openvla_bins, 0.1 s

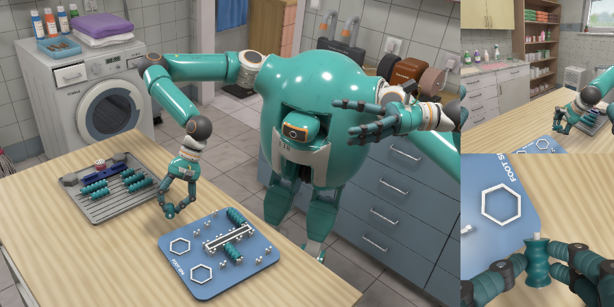R -164 148 1115, -34 92 16, -90 -28 -32, 19, tips 0 -18 145, 12 17 146, -12 19 147. L 242 -73 832, -100 2 3, 1 -53 84, 126, tips 0 75 145, 12 -74 147, -12 -74 147. Base. Camera 855, 3 -83 -56

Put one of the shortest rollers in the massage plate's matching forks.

140 132 123 127 115 122 8 128 128 128 128 128 128 128 128 128 128 128 128 128 128 128 255 128 128 128 128 128 128 128 128 128 128 128 128
